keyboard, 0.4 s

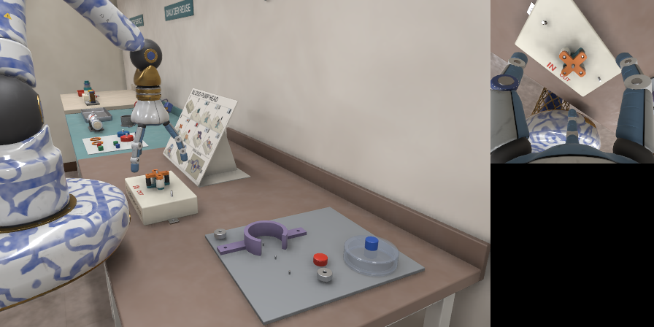R -242 277 900, -3 100 -1, 67 1 -74, 142, tips 0 -80 147, 68 39 148, -68 39 148. Base. Camera 411, -1 31 95, 100 2 0

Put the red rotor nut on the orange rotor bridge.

> r11 x1
